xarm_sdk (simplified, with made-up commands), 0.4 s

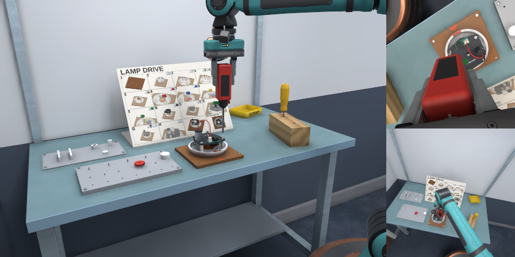R 565 -74 248, 0 0 -100, 90 44 0, 42. Base. Camera 369 840 410, 29 -90 -32, -95 -30 -3
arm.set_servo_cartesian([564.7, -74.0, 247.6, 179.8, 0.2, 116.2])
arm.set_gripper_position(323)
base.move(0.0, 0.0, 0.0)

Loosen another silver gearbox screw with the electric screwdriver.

arm.set_servo_cartesian([579.7, -21.8, 268.8, 179.8, 0.1, 116.2])
arm.set_gripper_position(11)
